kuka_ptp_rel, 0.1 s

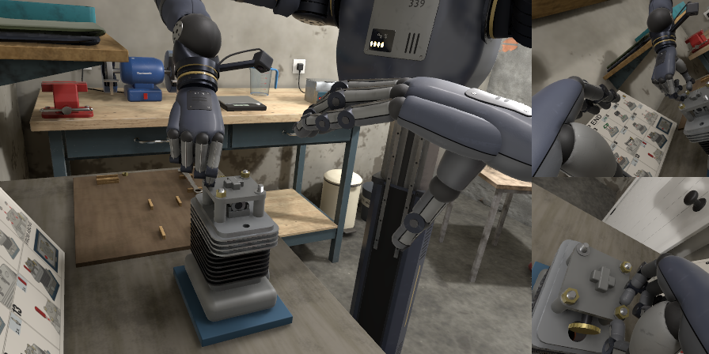R joints 101 39 -120 108 73 -31 29, 519 -78 1053, -1 0 -100, 63 77 -1, 8, tips 18 30 106, 18 63 108, 6 43 73, -9 40 64, -22 40 57. L joints 52 36 -27 64 120 -87 -74, 594 197 1166, 3 -65 -76, -4 76 -65, 96, tips 15 12 123, 21 -106 124, 4 -107 125, -13 -107 121, -28 -103 103. Torso joints 836. Base. Camera 895 335 1286, -72 -58 -36, -65 76 7

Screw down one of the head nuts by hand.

R: PTP_REL {A1 -1.26, A2 0.01, A3 1.60, A4 -2.08, A5 8.71, A6 -0.72, A7 -13.39}
R: GRIP(7.7)
L: PTP_REL {A1 0.02, A2 -0.01, A3 0.01, A4 -0.08, A5 0.01, A6 -0.05, A7 -0.05}
